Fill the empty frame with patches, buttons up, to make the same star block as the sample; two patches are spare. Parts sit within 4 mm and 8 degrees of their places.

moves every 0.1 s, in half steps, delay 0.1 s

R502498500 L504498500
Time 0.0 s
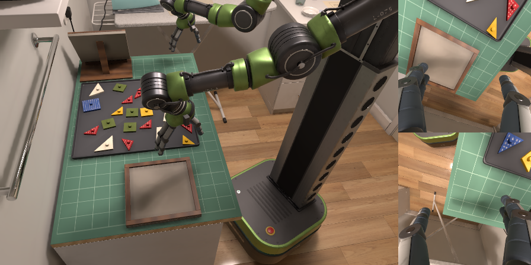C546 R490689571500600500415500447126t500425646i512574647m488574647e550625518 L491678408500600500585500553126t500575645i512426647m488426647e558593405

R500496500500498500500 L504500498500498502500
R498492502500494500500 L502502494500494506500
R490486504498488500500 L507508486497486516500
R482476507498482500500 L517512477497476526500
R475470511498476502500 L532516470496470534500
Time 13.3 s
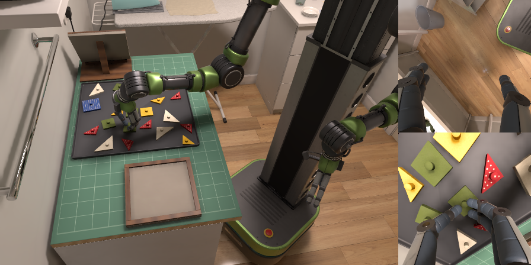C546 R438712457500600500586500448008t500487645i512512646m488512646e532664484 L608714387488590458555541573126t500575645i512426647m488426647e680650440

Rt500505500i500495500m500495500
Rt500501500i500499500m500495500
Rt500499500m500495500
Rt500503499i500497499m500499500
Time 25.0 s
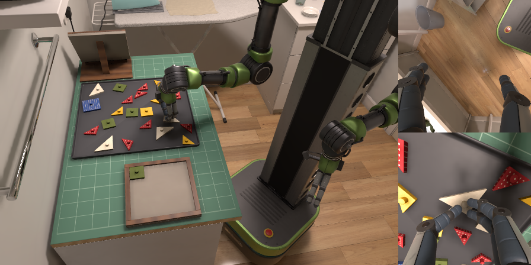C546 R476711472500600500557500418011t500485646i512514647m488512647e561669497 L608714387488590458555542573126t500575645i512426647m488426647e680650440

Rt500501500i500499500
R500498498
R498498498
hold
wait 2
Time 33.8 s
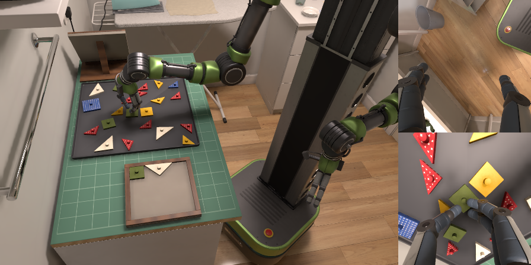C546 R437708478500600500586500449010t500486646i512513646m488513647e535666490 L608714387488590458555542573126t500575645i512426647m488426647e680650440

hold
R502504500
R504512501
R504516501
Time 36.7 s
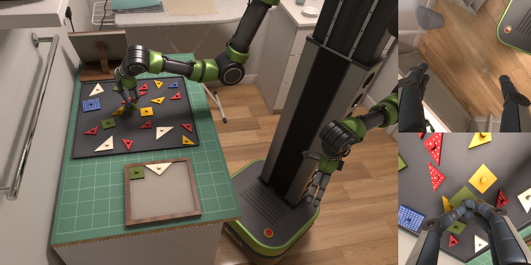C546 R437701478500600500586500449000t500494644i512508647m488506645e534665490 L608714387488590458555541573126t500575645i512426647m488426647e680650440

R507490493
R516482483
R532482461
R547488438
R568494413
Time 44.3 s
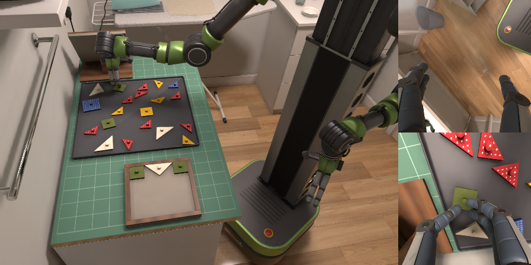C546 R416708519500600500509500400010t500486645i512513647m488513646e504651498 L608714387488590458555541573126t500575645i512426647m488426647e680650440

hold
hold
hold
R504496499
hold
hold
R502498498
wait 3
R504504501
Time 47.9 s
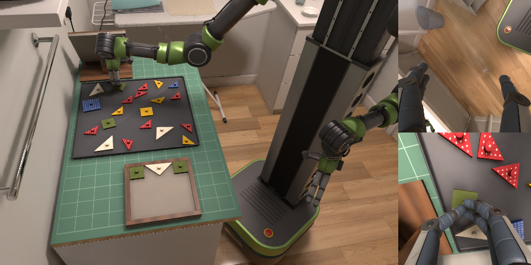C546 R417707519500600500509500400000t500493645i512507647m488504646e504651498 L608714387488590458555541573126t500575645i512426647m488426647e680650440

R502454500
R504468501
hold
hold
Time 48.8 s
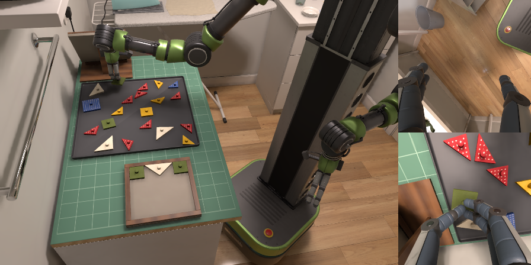C546 R417700518500600500510500401000t500493645i512507647m488504646e505652498 L608714387488590458555541573126t500575645i512426647m488426647e680650440

R543488427500478500500
R561494396500466500500
R574496370500456500500
R585498354500450500500
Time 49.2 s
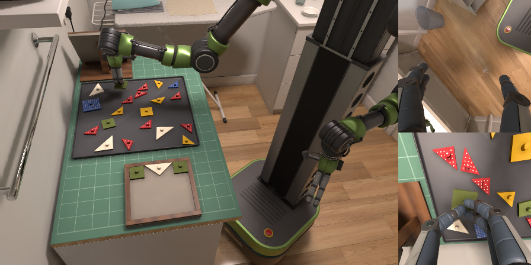C546 R425699504500600500525500403000t500493645i512507647m488504646e514657493 L608714387488590458555541573126t500575645i512426647m488426647e680650440

R589498346500446500500
R592498343500444500500
R590498342498440500500
R592500343498438500500
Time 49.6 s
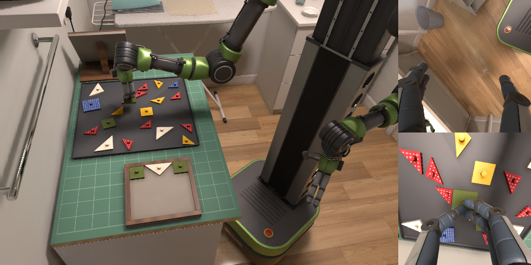C546 R438699479500600501553501415000t500493645i512507647m488504646e528663487 L608714387488590458555541573126t500575645i512426647m488426647e680650440

R590500342498438500500
R592500343498436500500
R590498342498436500500
R590498342498434500500
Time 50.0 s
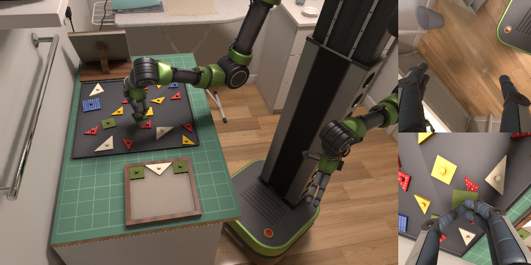C546 R452699454499600501579501438000t500493645i512507647m488504646e539666484 L608714387488590458555541573126t500575645i512426647m488426647e680650440

R590498342498434498500
R590500342498434498500
R590500342498434498500
R590500342498436500500
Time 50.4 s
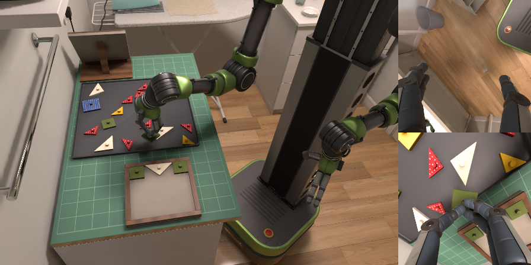C546 R466699429500600501595500470000t500493645i512507647m488504646e543666481 L608714387488590458555541573126t500575645i512426647m488426647e680650440

R588498340498436500500
R588498340498438500500
R588498340498438500500
R587502346498442500500
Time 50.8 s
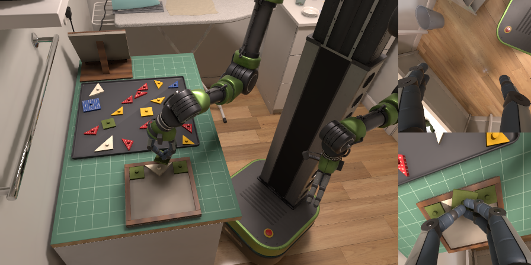C546 R480699404500600501600500504000t500493645i512507647m488504646e544665474 L608714387488590458555541573126t500575645i512426647m488426647e680650440

R584504351498446500500
R575510366498452500500
R566516380498458498500
R553520406498468498500
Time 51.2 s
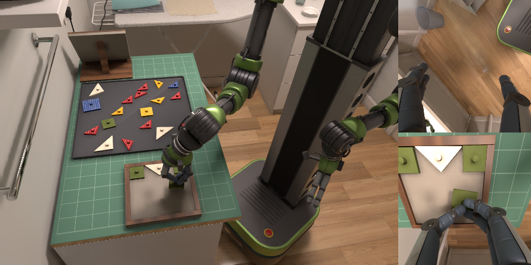C546 R493700382499600501595500532000t500493645i512507647m488504646e544662464 L608714387488590458555541573126t500575645i512426647m488426647e680650440

R540518428498476498500
R527514454498484500500
R515510474
hold
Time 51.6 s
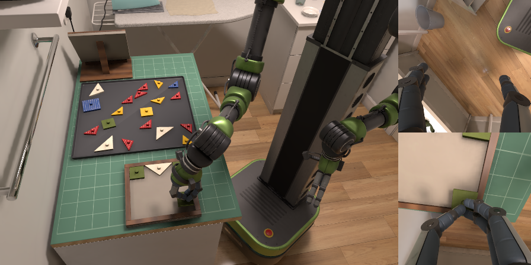C546 R498703372500600501591500542000t500493645i512507647m488504646e545660459 L608715387488590458555541573126t500575645i512426647m488426647e680650440

hold
R502498500498500500500
hold
hold
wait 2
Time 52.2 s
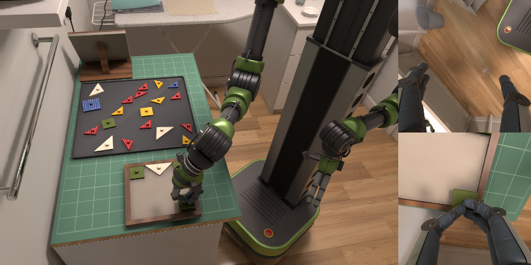C546 R498703372500600500590500543000t500493645i512507647m488504646e545660459 L608715387488590458555541573126t500575645i512426647m488426647e680650440

R500500502
R499500504
hold
R499500504
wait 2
R501508504500498500500
R503516505
R503522505
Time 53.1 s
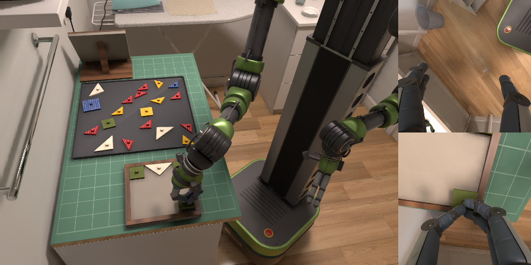C546 R498705372500600500590500543000t500493645i512507647m488504646e545660459 L608715387488590458555541573126t500575645i512426647m488426647e680650440

R502522500
R504518499
R507514497
R507508497
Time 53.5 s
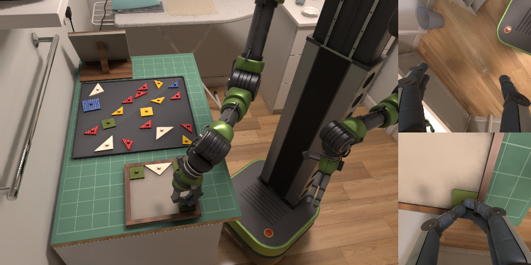C546 R499708372500600500590500543000t500493645i512507647m488504646e545660460 L608714387488590458555541573126t500575645i512426647m488426647e680650440

R504506499
Rt500500499i500498499m500501500
Rt500496500i500503499m500506500
Rt500493501i500506500m500509501
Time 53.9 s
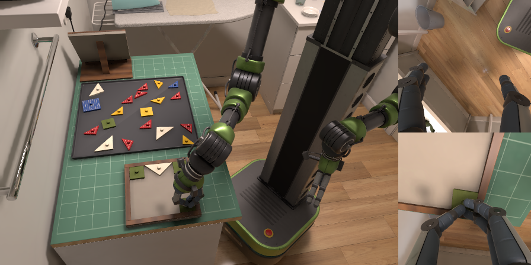C546 R499709371500600500590500543000t500492644i512507646m488505646e545660459 L608715387488590458555541573126t500575645i512426647m488426647e680650440

Rt500493501
Rt500496501
hold
hold
R502488502
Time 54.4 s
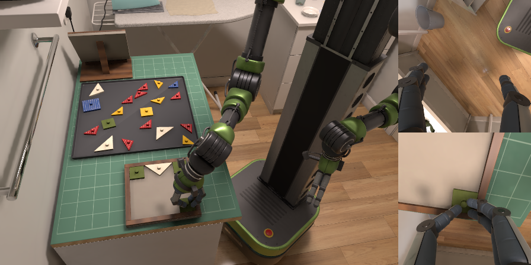C546 R499709371500600500590500543010t500486646i512513647m488513647e545660459 L608715387488590458555541573126t500575645i512426647m488426647e680650440

R499476504
R492462509500504500500
R482456517500508500500
R459456533500518500500
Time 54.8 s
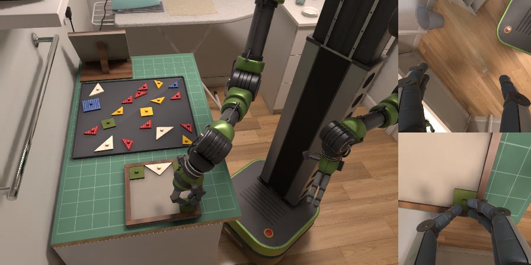C546 R498705372500600500591500542010t500486646i512513647m488513647e545660459 L608715387488590458555541573126t500575645i512426647m488426647e680650440

R435460553500530500500
R404470575500544500500
R382480595500554500500
R365490608500562500500
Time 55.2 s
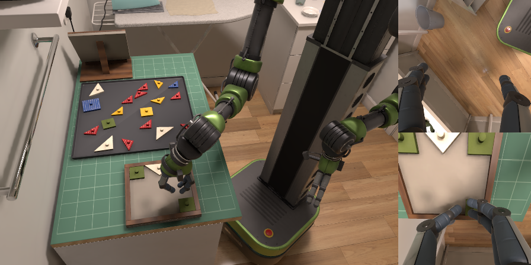C546 R485699382500600500597500523010t500486646i512513647m488513647e541660461 L608715387488590458555541573126t500575645i512426647m488426647e680650440

R358494613500564500500
R356496615502566500500
R356500615502566500500
R355508617502566502500
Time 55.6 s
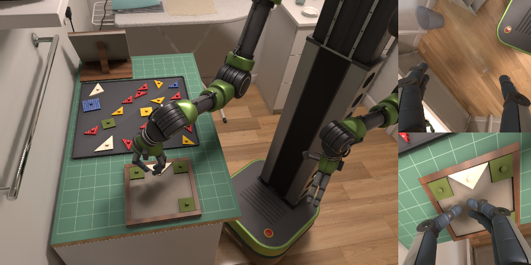C546 R462699399501600500599499487010t500486646i512513647m488513647e533659463 L608714387488590458555541573126t500575645i512426647m488426647e680650440

R355516617502566502500
R360526613502564502500
R365530608502560502500
R377530598502554502500
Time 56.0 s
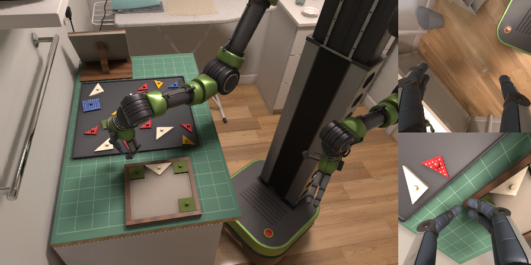C546 R440703417501600500589499454010t500486646i512513647m488513647e521655464 L608714387488590458555541573126t500575645i512426647m488426647e680650440

R392528587500546502500
R415522569500536502500
R437518553500526500500
R461514535500518500500
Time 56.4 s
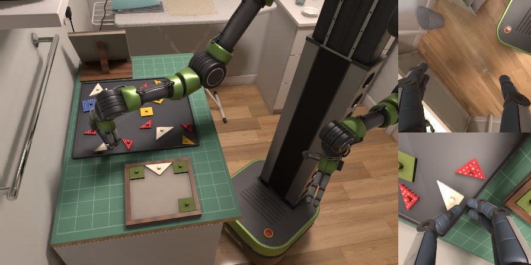C546 R424707429500600500576499435010t500486646i512513647m488513647e510649465 L608714387488590458555541573126t500575645i512426647m488426647e680650440

R476508520
R490504510
hold
hold
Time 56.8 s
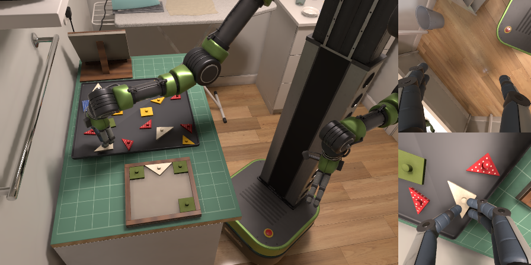C546 R421708432500600500573499432010t500486646i512513647m488513647e507647465 L608714387488590458555541573126t500575645i512426647m488426647e680650440

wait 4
R502498498
hold
hold
hold
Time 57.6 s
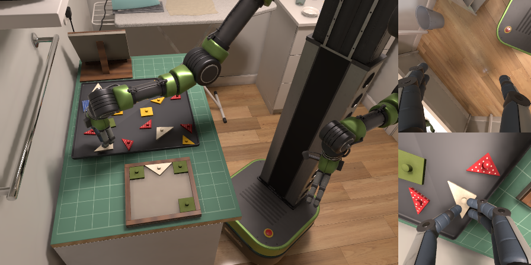C546 R421708431500600500573500432010t500486646i512513647m488513647e507647465 L608714387488590458555541573126t500575645i512426647m488426647e680650440

hold
R504506503
R506514503
R506518503
R504514501
R502508500
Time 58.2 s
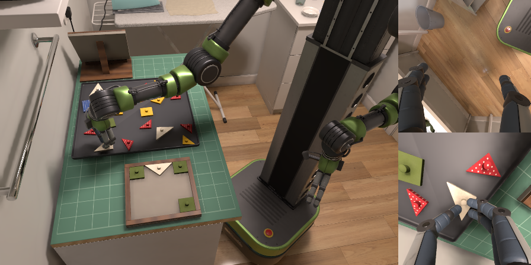C546 R422710432501600500573500432010t500486646i512513647m488513647e508647465 L608714387488590458555541573126t500575645i512426647m488426647e680650440

hold
hold
Rt500504500i500495500m500495500
Rt500505500
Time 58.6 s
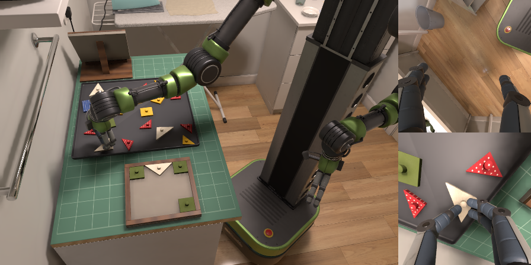C546 R421711432500600500573500432009t500487646i512512647m488512647e508647465 L608714387488590458555541573126t500575645i512426647m488426647e680650440

Rt500505500i500495500m500495500
Rt500505500i500494500m500494500
Rt500502499i500498499m500499499
Rt500504498i500496498m500497499
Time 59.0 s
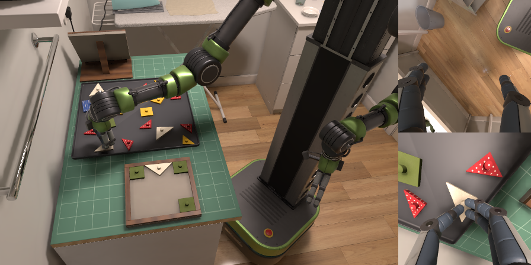C546 R422711432500600500573500432000t500492645i512508647m488506646e508647465 L608714387488590458555541573126t500575645i512426647m488426647e680650440

hold
Rt500505498i500496498m500497499
Ri500496499
hold
Rt500503499
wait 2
R502492500
R502482500
R502464500
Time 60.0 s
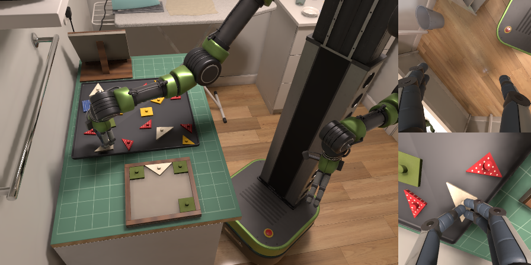C546 R422710432500600500573500432000t500493645i512507647m488504646e508647465 L608714387488590458555541573126t500575645i512426647m488426647e680650440

R502450500
R502448502
R502454502
R502468502
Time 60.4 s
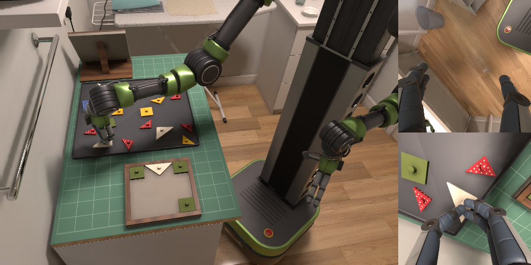C546 R422703432500600500573500432000t500493645i512507647m488504646e508648465 L608714387488590458555542573126t500575645i512426647m488426647e680650440

R500482500
hold
hold
hold
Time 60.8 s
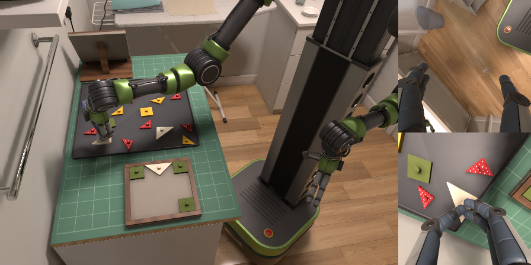C546 R421701432500600500573500432000t500493645i512507647m488504646e508647465 L608714387488590458555541573126t500575645i512426647m488426647e680650440

R507490493500498500500
R515482485500494500500
R530482463500484500500
R546488440500474500500
R566494411500462500500
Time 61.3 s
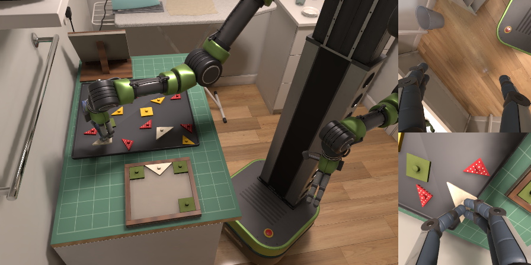C546 R424699428500600500576500435000t500493645i512507647m488504646e510648464 L608714387488590458555541573126t500575645i512426647m488426647e680650440

R580496391500452500500
R591498377500446500500
R596498372500444500500
R596502372500444500500
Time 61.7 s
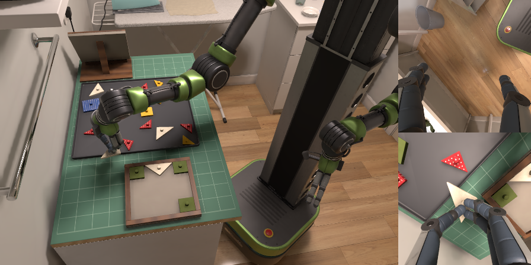C546 R436699411500600500590500457000t500493645i512507647m488504646e518651459 L608714387488590458555541573126t500575645i512426647m488426647e680650440

R593506375500446500500
R583510388498450500500
R574516402498456500500
R558518422498466500500
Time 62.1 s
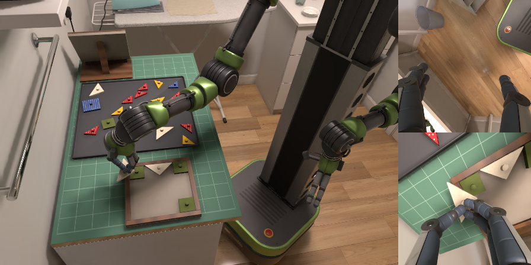C546 R450700392500600501599500485000t500493645i512507647m488504646e524651454 L608714387488590458555541573126t500575645i512426647m488426647e680650440

R544518441498474500500
R530514463498484500500
R518510479498490500500
hold
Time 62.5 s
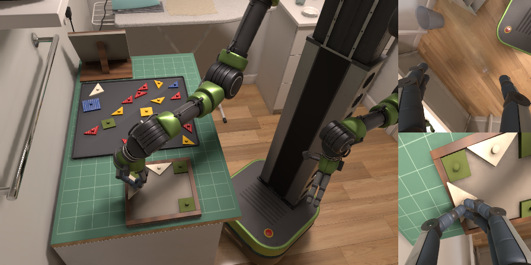C546 R457703382500600500600500499000t500493645i512507647m488504646e526651451 L608714387488590458555541573126t500575645i512426647m488426647e680650440

R505502497
hold
hold
hold
R502508502
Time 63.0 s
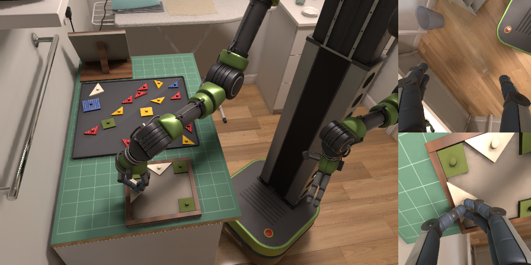C546 R458704381500600500600500500000t500493645i512507647m488504646e526651451 L608714387488590458555541573126t500575645i512426647m488426647e680650440

R503516505500498500500
R503522505
R501522504
R497518506
